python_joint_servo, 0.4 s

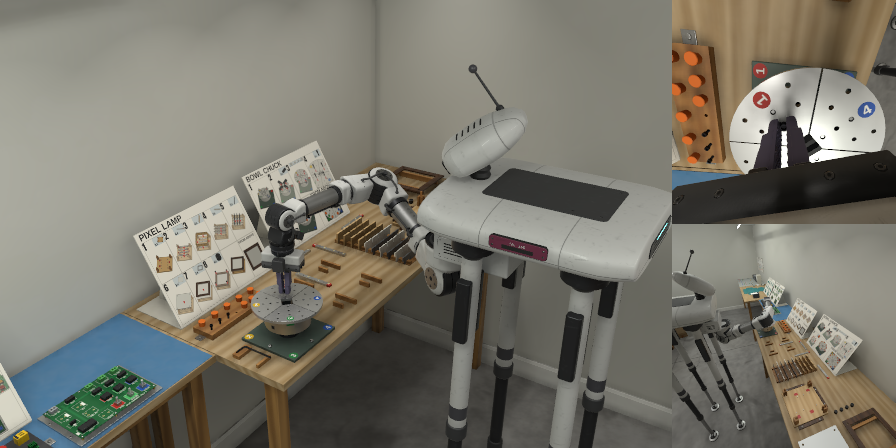R joints 31 111 -82 109 -67 90 151, 644 205 986, 0 0 -100, -95 -31 0, 8. Torso joints 580. Base. Camera -488 1559 2063, 51 -73 -45, -82 -57 -2
arm.servo_j([0.544, 1.939, -1.437, 1.898, -1.177, 1.570, 2.634])
arm.gripper.move(0.008)
torso.move(0.580)
base.move(0.000, 0.000, 0.000)

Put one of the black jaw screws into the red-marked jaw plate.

arm.servo_j([0.546, 1.960, -1.452, 1.899, -1.164, 1.549, 2.852])
arm.gripper.move(0.019)
